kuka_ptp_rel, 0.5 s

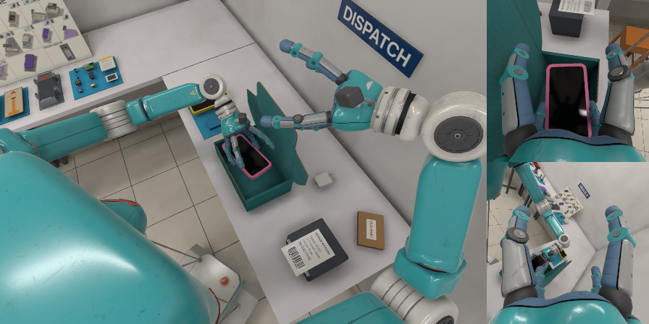R joints 55 45 -2 103 120 -79 65, 424 -153 488, -3 98 -21, 100 2 -4, 126, tips 0 -73 123, 72 0 123, 0 72 123, -72 0 123. L joints 56 18 -40 70 -86 79 -110, 467 -32 142, -28 -72 -64, -82 -17 55, 122, tips 0 73 123, 73 0 123, 0 -62 123, -61 0 124. Torso joints 472. Base. Camera 138 -278 792, 39 33 -86, 56 -83 -6

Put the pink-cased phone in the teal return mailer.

R: PTP_REL {A1 -0.04, A2 0.01, A3 0.04, A4 -0.04, A5 0.03, A6 -0.04, A7 -0.05}
L: PTP_REL {A1 1.75, A2 -2.32, A3 -0.77, A4 -4.63, A5 0.63, A6 1.14, A7 -3.67}
L: GRIP(106.3)
